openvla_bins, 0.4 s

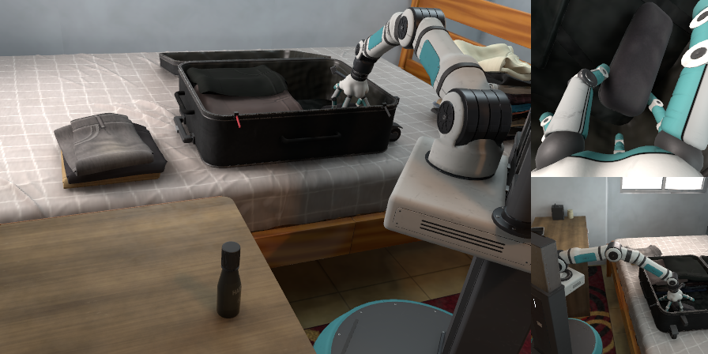R 294 -249 1838, -20 68 71, 98 20 8, 122, tips 0 -37 154, 111 -36 130, 30 43 153, -69 95 129, -117 -38 124. Camera 1354, 7 -86 -50

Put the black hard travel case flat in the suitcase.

129 150 134 114 126 126 173 128 128 128 128 128 128 128 128 128 128 128 128 128 128 128
